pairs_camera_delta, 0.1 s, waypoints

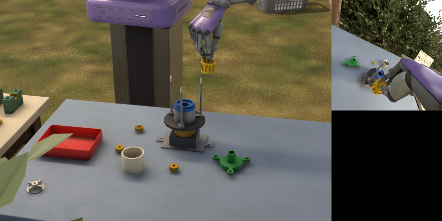R 119 -154 1396, 1 88 47, -64 36 -67, 4, tips 15 36 122, 24 57 122, 6 54 122, -8 29 64, -17 31 56. Base. Camera 1561, -2 -88 -47

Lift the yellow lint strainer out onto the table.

position x=+25 y=+69 z=+65 rotation rx=+0.3 ry=-3.5 rz=-2.3 grip=-4 thumb thumb_x=+1 thumb_y=+13 thumb_z=-5 index index_x=-1 index_y=-7 index_z=-2 middle middle_x=-1 middle_y=-5 middle_z=-2 ring ring_x=+0 ring_y=+1 ring_z=-1 little little_x=+1 little_y=+0 little_z=+1 | base forward=+0 left=+0 turn_left=+0.0
